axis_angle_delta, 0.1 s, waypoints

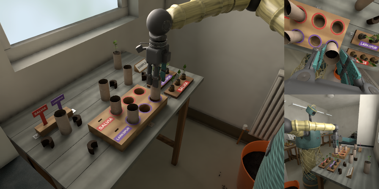R 635 -126 994, 0 1 -100, 6 -100 -1, 42. Camera 258 434 1451, 49 -61 -62, -78 -62 0

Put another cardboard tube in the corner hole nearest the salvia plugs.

position: 0.0 0.1 -0.6; rotation: -0.02 0.31 -0.95 0.4; gripper: 4.0
